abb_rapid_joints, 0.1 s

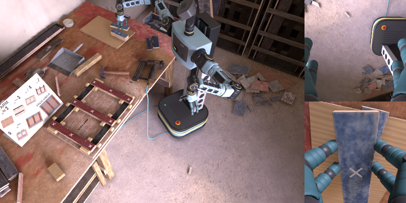R joints 49 108 -63 82 103 -80 -63, 296 -655 923, 0 0 -100, 79 62 0, 43, tips 19 -28 130, 19 30 131, -19 30 131, -19 -29 131. L joints -59 79 86 123 101 -116 115, 310 421 1043, 0 0 -100, 0 -100 0, 112, tips 19 66 131, 19 -66 131, -19 -66 131, -19 66 131. Torso joints 653. Base. Camera 960 1142 2382, -28 -52 -81, -88 48 -1
T_ROB_R: MoveAbsJ [49.4,107.9,-62.9,81.7,103.3,-79.9,-62.6], vmax, fine, tool0;
T_ROB_R: g_MoveTo 42.6;
T_ROB_R: Set_thumb [19.0,-28.4,130.0];
T_ROB_R: Set_index [18.6,30.4,131.0];
T_ROB_R: Set_middle [-18.6,30.2,131.2];
T_ROB_R: Set_ring [-18.6,-28.8,130.5];
T_ROB_L: MoveAbsJ [-59.1,79.1,86.4,123.1,100.6,-115.6,114.7], vmax, fine, tool0;
T_ROB_L: g_MoveTo 111.7;
T_ROB_L: Set_thumb [18.6,66.0,131.1];
T_ROB_L: Set_index [18.6,-66.1,131.0];
T_ROB_L: Set_middle [-18.6,-66.1,131.0];
T_ROB_L: Set_ring [-18.6,66.0,131.1];
Set_torso [653.1];
Set_base [0.0,0.0,0.0];

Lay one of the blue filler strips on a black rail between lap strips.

T_ROB_R: MoveAbsJ [51.0,111.4,-67.3,79.8,105.8,-78.6,-86.6], vmax, fine, tool0;
T_ROB_R: g_MoveTo 28.0;
T_ROB_R: Set_thumb [18.8,4.4,115.3];
T_ROB_R: Set_index [18.6,-20.3,101.1];
T_ROB_R: Set_middle [-18.6,-20.5,101.3];
T_ROB_R: Set_ring [-18.6,19.3,103.0];
Set_base [-0.1,0.2,0.0];
